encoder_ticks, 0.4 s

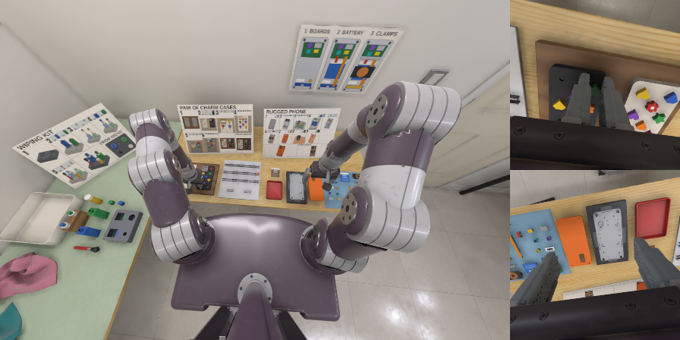R joints 11 10 36 117 0 18 -11, 336 -241 1050, 0 0 -100, 0 100 0, 94. L joints 26 61 20 99 -8 0 -19, 366 337 851, 0 0 -100, 2 100 0, 16. Torso joints 855. Base. Camera 8 5 1713, 48 3 -88, 6 -100 0
2172,2157,2457,3376,2049,2249,1923,94,2342,2745,2271,3170,1953,2053,1837,16,855,0,0,2048

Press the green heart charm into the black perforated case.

2172,2140,2461,3374,2048,2266,1924,94,2341,2751,2270,3166,1954,2051,1832,0,849,0,0,2048
